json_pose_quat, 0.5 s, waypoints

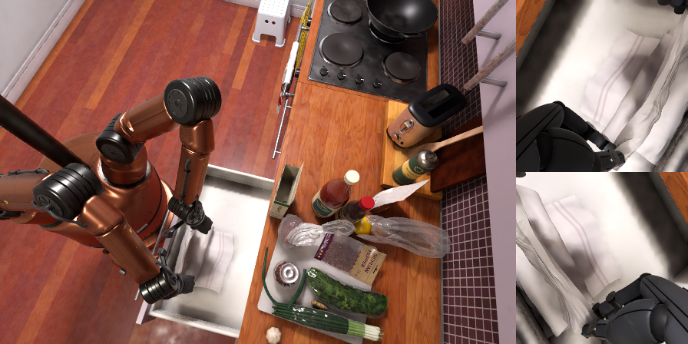R 429 99 846, -28 -39 -87, 50 72 -49, 0, tips 13 34 106, 18 45 106, 3 41 107, -10 38 102. L 302 225 851, -41 -28 -87, -72 -49 49, 0, tips 15 -31 105, 14 -44 106, 5 -38 53, -9 -36 47. Camera 549 261 1833, -29 24 -93, 52 85 6
{"right": {"position": [0.429, 0.099, 0.846], "rotation": [0.079, -0.289, -0.924, 0.238], "gripper": 0.000, "thumb": [0.013, 0.034, 0.106], "index": [0.018, 0.045, 0.106], "middle": [0.003, 0.041, 0.107], "ring": [-0.010, 0.038, 0.102]}, "left": {"position": [0.302, 0.225, 0.851], "rotation": [0.224, 0.856, -0.450, -0.119], "gripper": 0.000, "thumb": [0.015, -0.031, 0.105], "index": [0.014, -0.044, 0.106], "middle": [0.005, -0.038, 0.053], "ring": [-0.009, -0.036, 0.047]}}

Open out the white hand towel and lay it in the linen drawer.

{"right": {"position": [0.481, 0.155, 0.779], "rotation": [0.040, -0.301, -0.946, 0.111], "thumb": [0.015, 0.057, 0.097], "index": [0.016, 0.032, 0.101], "middle": [0.004, 0.033, 0.102]}, "left": {"position": [0.349, 0.283, 0.783], "rotation": [0.106, 0.880, -0.459, -0.056], "thumb": [0.014, -0.051, 0.097], "index": [0.017, -0.025, 0.097], "ring": [-0.009, -0.035, 0.047]}}
